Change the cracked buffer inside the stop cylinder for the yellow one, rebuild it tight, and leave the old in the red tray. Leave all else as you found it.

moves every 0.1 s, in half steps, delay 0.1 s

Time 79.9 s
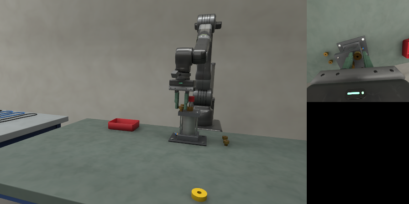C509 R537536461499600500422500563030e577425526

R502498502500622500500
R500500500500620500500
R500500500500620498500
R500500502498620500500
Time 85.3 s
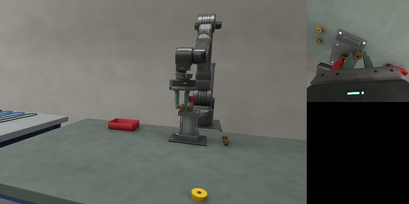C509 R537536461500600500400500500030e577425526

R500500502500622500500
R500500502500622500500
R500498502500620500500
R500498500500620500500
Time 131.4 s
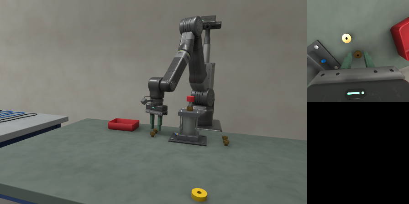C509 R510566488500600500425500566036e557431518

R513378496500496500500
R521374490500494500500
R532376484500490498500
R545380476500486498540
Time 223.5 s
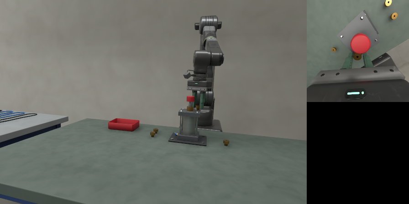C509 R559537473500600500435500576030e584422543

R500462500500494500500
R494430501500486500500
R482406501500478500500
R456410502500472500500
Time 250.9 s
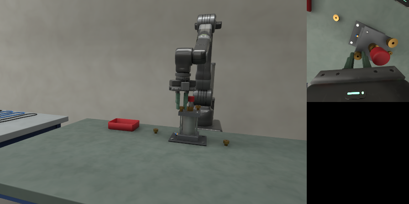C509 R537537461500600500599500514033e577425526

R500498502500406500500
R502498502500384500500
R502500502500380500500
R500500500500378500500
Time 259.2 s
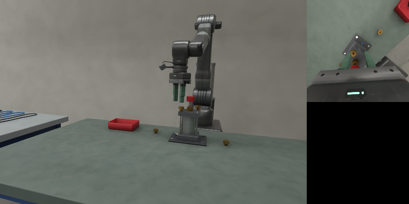C509 R531528467500600500448500585040e577424533

R419530585500444500500
R423552580500444502500
R436580566500442502500
R452600549502440502500
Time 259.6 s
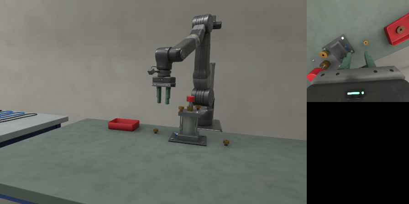C509 R513541485501600499415501552040e571425532

R471610531502444502500
R487606517500452502500
R495580507500466500500
R501548504500480500500
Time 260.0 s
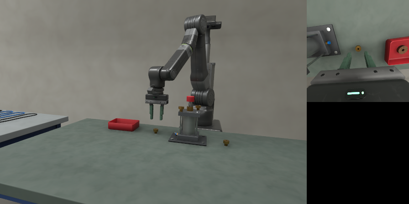C509 R510560488501600500403501525040e559430520

R502522502
R502506502500498502500
hold
hold
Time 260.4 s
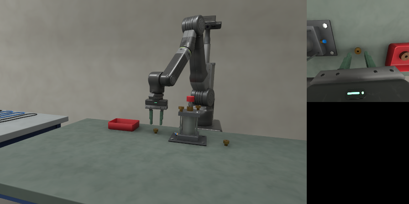C509 R510563488500600500402500521040e558431518

hold
R500518500
R500536502
R500544502
R502538502
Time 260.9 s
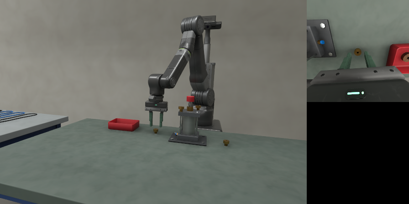C509 R510568488500600500402500521040e554433514

R502524500
R502508500498500500460
R502498500498498500500
R502498502
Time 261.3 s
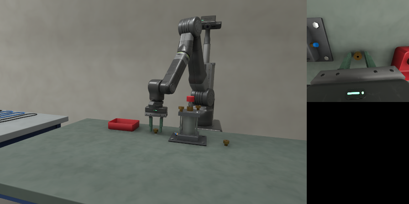C509 R510572488500600500402500521040e552434512

R500498502500498500500
hold
hold
hold
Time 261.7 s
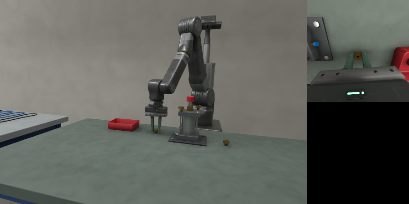C509 R510572488500600500402500520024e552434512

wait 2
R502486500500488500500
R502470500500470500500
R504444501500442500500
R508424501500418500500
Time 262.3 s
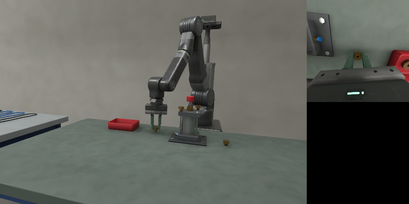C509 R510566488501600500400501497024e556432516

R521412494500400500500
R537412490500390500500
R554416483500386500500
R568424480500386500500
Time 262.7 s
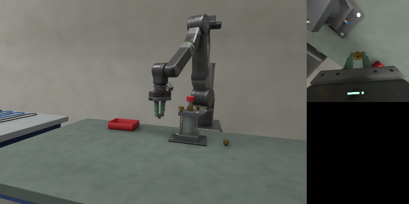C509 R517547486500600500432500427024e569425529

R577430477500386500500
R581434476500388500500
R581436474500388498500
R575444475500392498500
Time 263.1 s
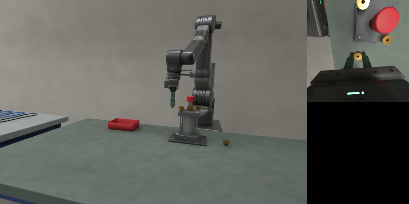C509 R536531480500600500519500402024e581423542

R556474482500404498500
R535508490500418498500
R515526495500440498500
R506528497500462500500
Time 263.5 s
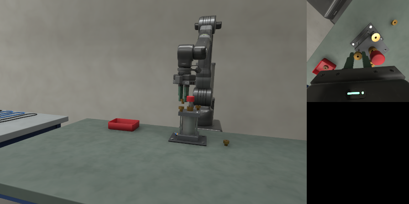C509 R542532478500600500564500423024e583422544

R500516500500480500500
R500506500
hold
hold
hold
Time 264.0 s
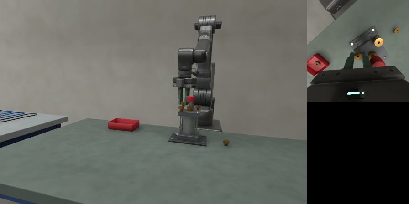C509 R542534478500600500571500429024e582422542

R500502500
R500504500
R500508500
R500510500
R500510500
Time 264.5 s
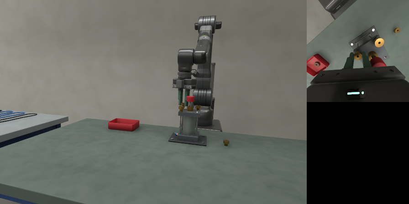C509 R542536478500600500571500429024e582423541

R500500500
hold
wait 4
R500500500500508500500
R500500500500550500500
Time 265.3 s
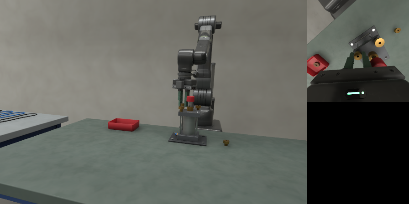C509 R542536478500600500570500429024e582423541

R500500500500594500500
R500500500500616500500
R500500500500620500500
R500500500500622500500
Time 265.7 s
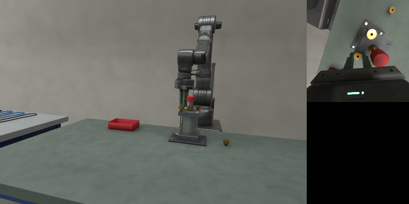C509 R542536478500600500510500400024e582423541

R500500500500622500500
R500500500500620500500
R500500500500620500500
R500500500500622500500
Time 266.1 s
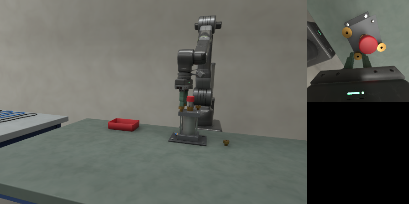C509 R542536478500600500429500430024e582423541

R500500500500622500500
R500500500500620500500
R500500500500620500500
R500500500500622500500
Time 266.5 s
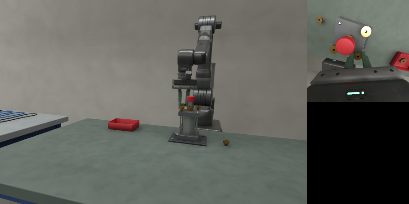C509 R542536478500600500401500512024e582423541

R500500500500622500500
R500500500500620500500
R500500500500620500500
R500500500500622500500
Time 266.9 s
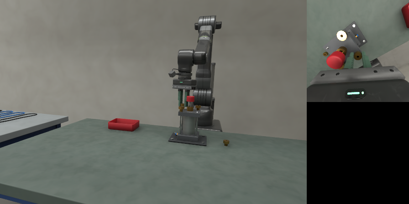C509 R542536478500600500447500585024e582423541

R500500500500622500500
R500500500500620500500
R500500500500620500500
R500500500500622500500
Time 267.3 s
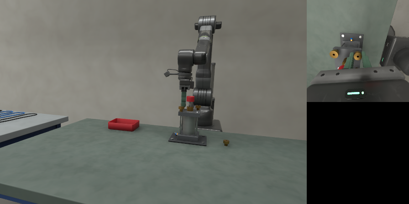C509 R542536478500600500534500594024e582423541

R500500500500622500500
R500500500500620500500
R500500500500612500510
R500500500500572500506
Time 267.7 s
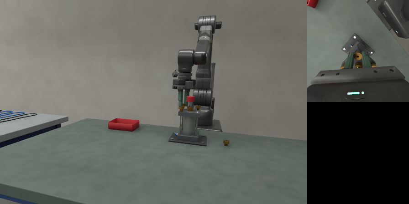C509 R542536478500600500594500533024e582423541

R500500500500522500500
R500500500500458500500
R500500500500406500500
R500500502500382500500
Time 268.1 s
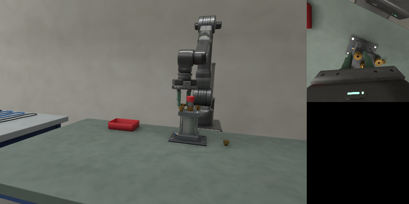C509 R542536478500600500589500545030e582423541

R500500502500378500500
R500500500500380500500
R500500500500380500500
R500500500500378500500
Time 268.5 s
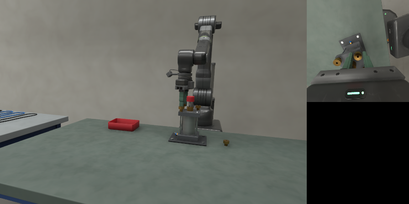C509 R542536478500600500521500598030e582423541

R500498502500378500500
R502498502500380500500
R502500500500380500500
R500500500500380500500
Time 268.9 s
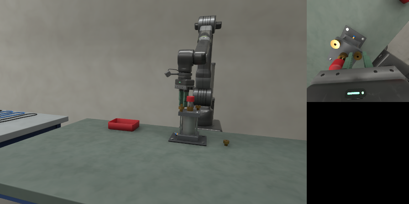C509 R542536478500600500446500584030e582423541

R500500500500380500500
R500500502500378500500
R500500500500378500500
R500498500500380500500
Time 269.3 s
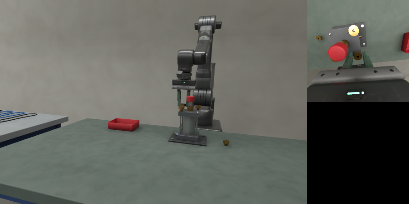C509 R542536478500600500400500510030e582423541

R500498500500380502500
R500500502500378502500
R500500502500378500500
R500500500500380500500
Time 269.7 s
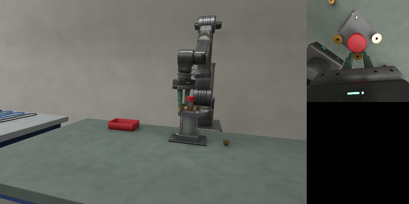C509 R542536478500600500430500428030e582423541

R500500500500380500500
R502500500500380500500
R500500500500380500500
R500500500500378500500
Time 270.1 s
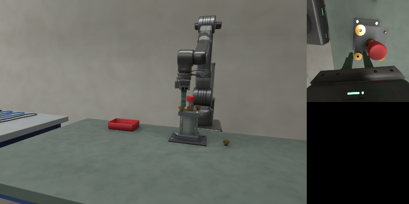C509 R542536478500600500523500403030e582423541

R500498502500386500470
R500498502500428500500
R500500500500472500500
R500500500
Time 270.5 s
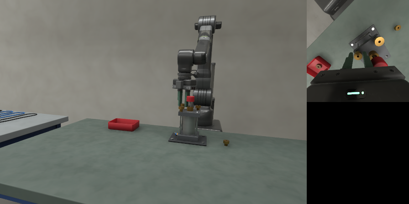C509 R542536478500600501570500429030e582423541

hold
hold
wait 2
R500500502500550500500
R500500502500600500500
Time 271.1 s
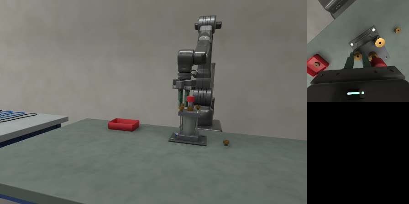C509 R542536478500600500560500420023e582423541

R500500500500618500500
R500500500500620500500
R500500500500622500500
R500500500500620500500
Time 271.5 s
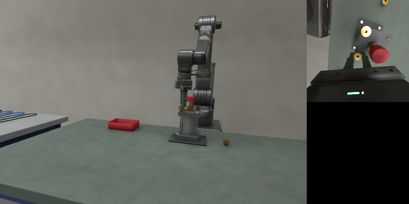C509 R542536478500600500487500401023e582423541

R500500500500620500500
R500500500500622500500
R500500500500622500500
R500500500500620500500
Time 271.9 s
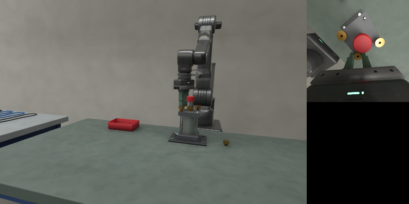C509 R542536478500600500414500448023e582423541

R500500500500620500500
R500500500500622500500
R500500500500622500500
R500500500500620500500
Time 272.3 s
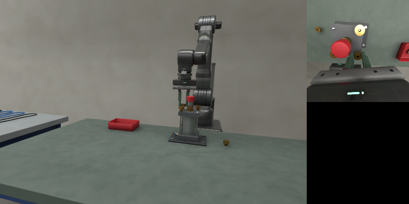C509 R542536478500600500406500534023e582423541

R500500500500620500500
R500500500500620500500
R500500500500622500500
R500500500500622500500
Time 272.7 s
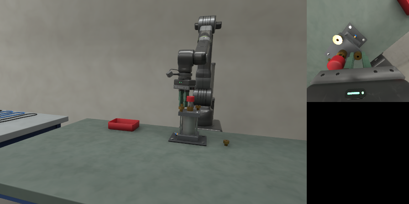C509 R542536478500600500468500595023e582423541

R500500500500620500500
R500500500500620500500
R500500500500622500500
R500500500500622500500
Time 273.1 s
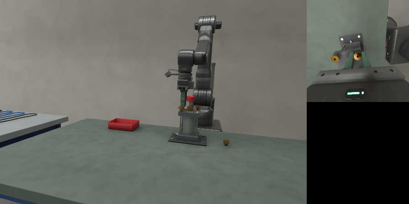C509 R542536478500600500554500584023e582423541

R500500500500620500500
R500500502500612500510
R500500502500574500507
R500500502500522500500
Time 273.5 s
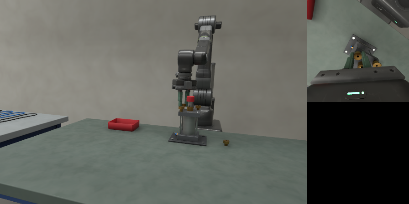C509 R542536478500600500599500517023e582423541

R500500502500456500500
R500500502500406500500
R500500500500384500500
R500500500500380500500
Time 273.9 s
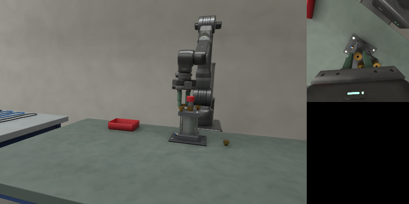C509 R542536478500600500577500563030e582423541

R500500500500378500500
R500500500500378500500
R500500500500378500500
R500500502500380500500
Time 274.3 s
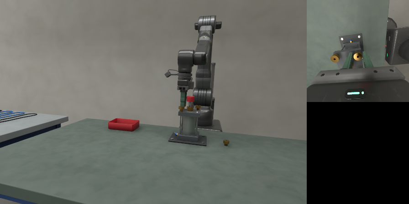C509 R542536478500600500510500600030e582423541

R500498502500380500500
R500498500500380500500
R500500500500378500500
R502500500500378500500
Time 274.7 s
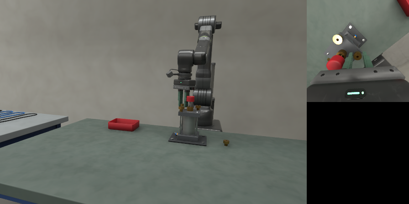C509 R542536478500600500429500570030e582423541

R502500500500380500500
R500500500500380500500
R500500502500380500500
R500498502500378500500
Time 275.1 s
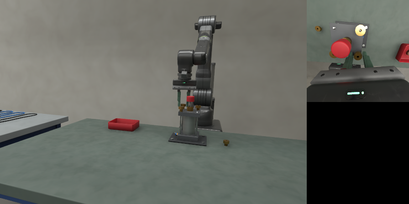C509 R542536478501600500401501488030e582423541

R500498500500378502500
R500500500500380502500
R500500502500380500500
R500500502500380500500
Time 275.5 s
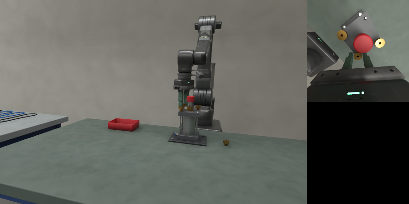C509 R542536478500600500457500410030e582423541

R500500500500380500500
R502500500500378500500
R500500500500378500500
R500498500500388500470
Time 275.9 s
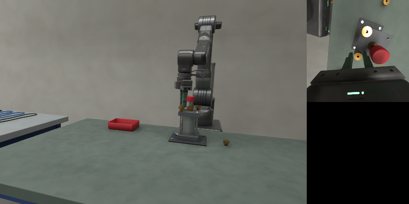C509 R542536478500600500534500406030e582423541

R500498500500428500500
R500500500500470500500
R500500502
R500500502
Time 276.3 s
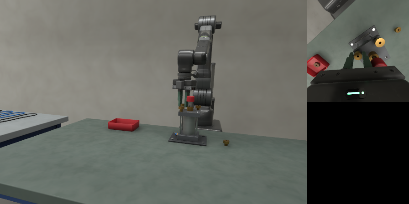C509 R542536478500600500571500430023e582423541

hold
hold
hold
hold
R500500502500550500500
